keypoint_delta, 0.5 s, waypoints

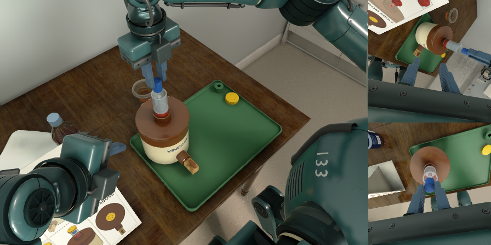R -71 410 403, 0 100 -1, 76 0 65, 21. L -129 404 200, 20 77 61, 25 -64 72, 40. Base. Camera 707, -2 82 57, 100 2 0

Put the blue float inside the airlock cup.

R501526501504501502497501496 L500500500
